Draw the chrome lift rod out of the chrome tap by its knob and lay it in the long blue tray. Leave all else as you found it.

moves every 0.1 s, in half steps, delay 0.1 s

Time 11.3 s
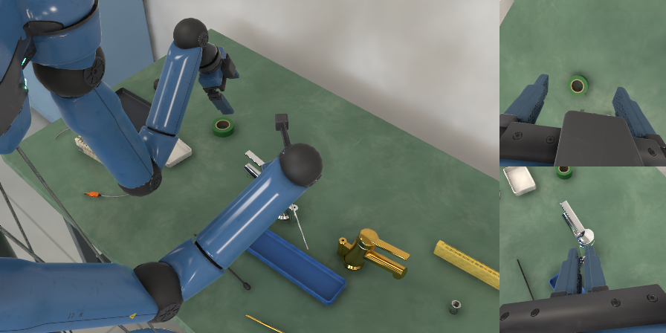C547 R509717451488577562592485537011e455698369 L481723523532591525488531406094e433722456

R483538483469486487500
R483538483471486485500
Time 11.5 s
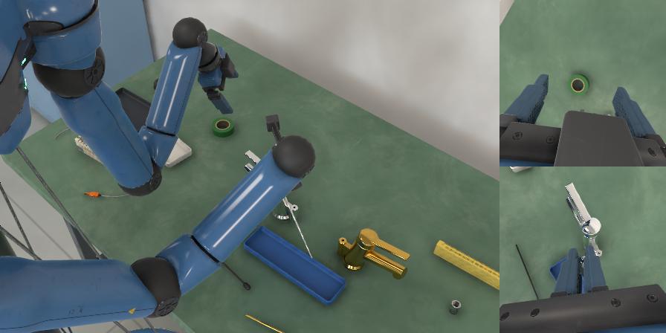C547 R507721449490585552589484544011e454698371 L481723523532591526488531406094e433722456

R483540483469488484500 L500500500
R483540483469488484500
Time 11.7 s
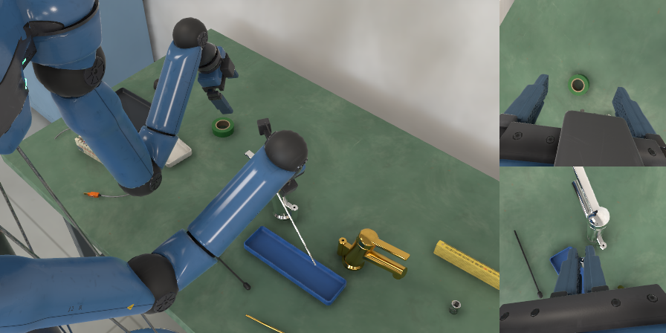C547 R505725448492591542585484550011e453698373 L481723523532591526488531406094e433722456

R486542483471486485500
R488544484471486485500
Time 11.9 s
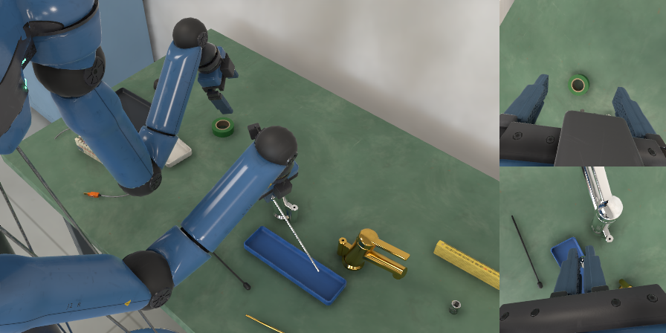C547 R503730446496595530582485556011e451699375 L481723524532591526488531406094e433722456

R489542485472488486500
R492524491482492490500
